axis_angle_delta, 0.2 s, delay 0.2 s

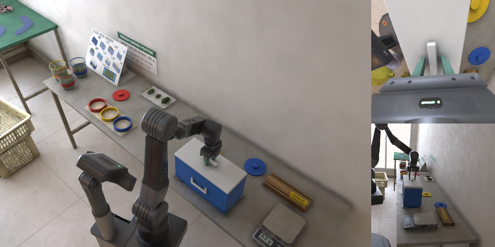R 436 -121 1024, 0 0 -100, 96 -29 0, 40. Base. Camera -484 -436 2261, 63 31 -71, 44 -90 0

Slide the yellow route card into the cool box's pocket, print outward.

position: 0.5 -2.3 5.5; rotation: 0.00 -0.01 -1.00 4.5; gripper: 8.0
